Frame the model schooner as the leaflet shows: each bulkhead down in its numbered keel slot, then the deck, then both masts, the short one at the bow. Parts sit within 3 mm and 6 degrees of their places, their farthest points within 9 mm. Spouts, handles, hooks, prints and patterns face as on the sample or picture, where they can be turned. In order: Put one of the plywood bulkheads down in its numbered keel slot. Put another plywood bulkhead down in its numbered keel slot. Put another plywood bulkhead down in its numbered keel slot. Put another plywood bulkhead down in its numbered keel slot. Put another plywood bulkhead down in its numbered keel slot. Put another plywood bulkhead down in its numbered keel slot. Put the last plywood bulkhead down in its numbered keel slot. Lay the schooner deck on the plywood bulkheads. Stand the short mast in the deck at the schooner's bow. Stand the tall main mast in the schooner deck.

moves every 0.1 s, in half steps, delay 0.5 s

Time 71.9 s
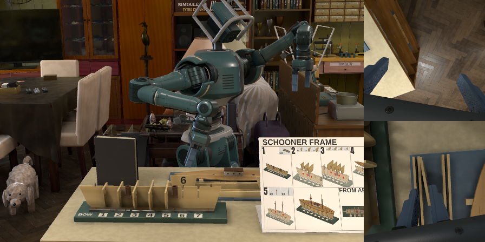C515 R503642627466594497492500600018e459580669 L629592736500600500564500577110e646535809

R503514497
R506530493500498498500
R505540495
R502542499
R500538500
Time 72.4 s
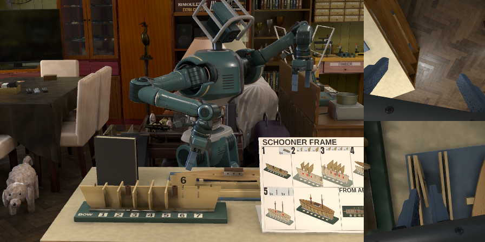C515 R504644628466594498494500600018e460580669 L629592736500600500564500577110e646535809

R500528500498500500500
R500514498
R500506500
hold
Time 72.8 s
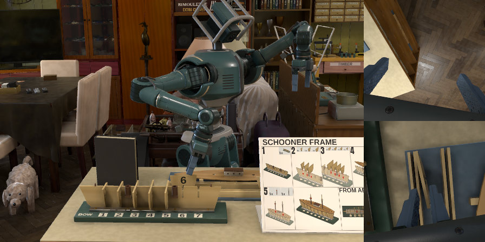C515 R504651627466594498493499600018e462579667 L629592735500600500564500577110e646535809

hold
R500498500500500500482
hold
hold
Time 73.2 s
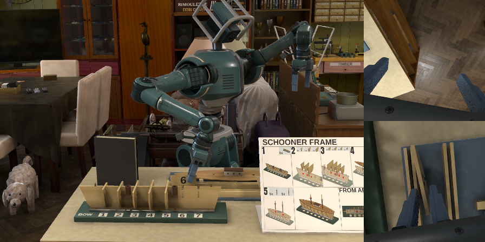C515 R505656627467594498493500600018e463579667 L629592736500600500564500577110e646535809

hold
hold
hold
hold
